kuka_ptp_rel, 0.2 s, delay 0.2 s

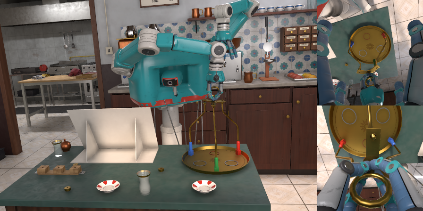R joints 112 18 -92 74 -61 81 58, 422 42 304, -8 -4 -100, -96 -26 8, 2, tips 0 -5 121, 7 0 122, 0 11 121, -7 0 122. L joints 153 69 -114 123 -38 79 154, 282 185 471, -1 0 -100, 0 100 -1, 126, tips 0 73 123, 73 0 123, 0 -73 123, -73 0 123. Torso joints 485. Base. Camera 1558 -651 575, -91 34 -22, 36 93 -7

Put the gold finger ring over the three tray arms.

R: PTP_REL {A1 -0.24, A2 -0.07, A3 -0.15, A4 -0.04, A5 -0.17, A6 -0.19, A7 -0.07}
R: GRIP(0.0)
L: PTP_REL {A1 -0.05, A2 -0.01, A3 -0.02, A4 -0.05, A5 -0.02, A6 0.01, A7 -0.05}
